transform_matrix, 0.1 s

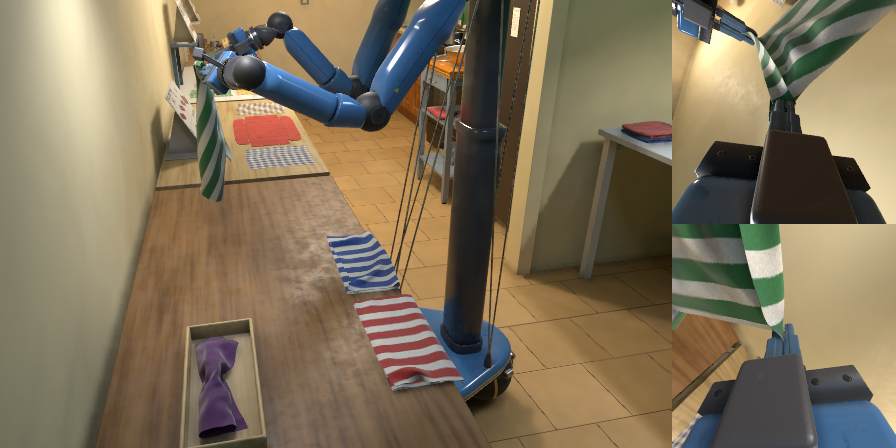R 668 -147 1285, 91 -1 -42, 42 0 91, 5. L 683 83 1292, 43 -89 -13, 61 40 -69, 2. Base. Camera 649 1578 1540, -17 -89 -42, -98 20 -2
right matrix: 0.006 0.425 0.905 0.668 1.000 -0.002 -0.006 -0.147 -0.001 0.905 -0.425 1.285; gripper: 0.005
left matrix: -0.668 0.605 0.433 0.683 -0.221 0.395 -0.892 0.083 -0.711 -0.691 -0.131 1.292; gripper: 0.002
base: 0.000 0.000 0.000

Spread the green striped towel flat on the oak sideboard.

right gripper: 0.000
left matrix: -0.668 0.605 0.433 0.683 -0.222 0.393 -0.892 0.083 -0.710 -0.692 -0.129 1.292; gripper: 0.000
